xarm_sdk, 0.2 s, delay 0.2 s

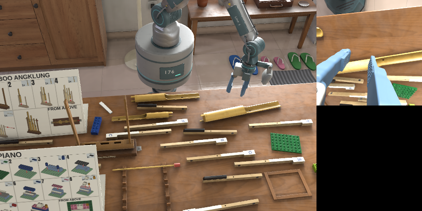R 537 228 829, 9 -11 -99, 51 86 -5, 49. Base. Camera 1542 -446 1959, -66 17 -73, 26 96 -1
arm.set_servo_cartesian([536.8, 228.4, 829.4, -177.2, 7.8, 149.4])
arm.set_gripper_position(461)
base.move(0.0, 0.0, 0.0)

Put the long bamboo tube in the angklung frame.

arm.set_servo_cartesian([602.0, 258.8, 814.6, -173.4, 20.4, 123.3])
base.move(-0.1, 0.1, 0.0)
